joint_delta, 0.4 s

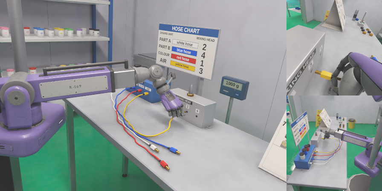R joints -25 96 75 -28 -71 92, 680 210 40, 26 31 -92, 57 -81 -11, 0, tips 16 38 104, 19 55 103, 7 33 70, -8 28 64, -17 31 56. Torso joints 498. Base. Camera 582 -794 479, -7 94 -33, 99 9 6

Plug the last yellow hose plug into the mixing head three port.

R494498511490495517501t501507497i501494496m500500501r500500498l501500501 B500500500
